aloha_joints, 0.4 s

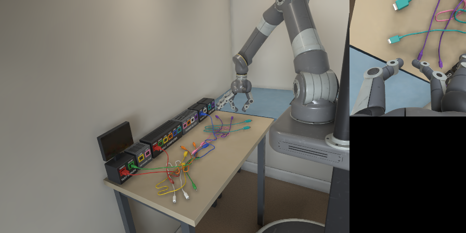R joints 58 38 27 107 -32 45 -65, 503 -303 66, 6 3 -100, 83 55 7, 21, tips 0 -23 176, 30 124 157, 0 21 178, -30 124 157. Torso joints 746. Base. Camera -143 940 653, 63 -67 -40, -76 -64 -13
[1.006, 0.665, 0.471, 1.861, -0.565, 0.787, -1.138, 0.14, 0.000, -0.023, 0.176, 0.030, 0.124, 0.157, 0.000, 0.021, 0.178, -0.030, 0.124, 0.157, 0.746, 0.000, 0.000, 0.000]

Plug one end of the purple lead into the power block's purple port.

[0.976, 0.680, 0.462, 1.851, -0.570, 0.779, -1.110, 0.13, 0.000, -0.023, 0.176, 0.030, 0.124, 0.157, 0.000, 0.021, 0.178, -0.030, 0.124, 0.157, 0.746, 0.000, 0.000, 0.000]
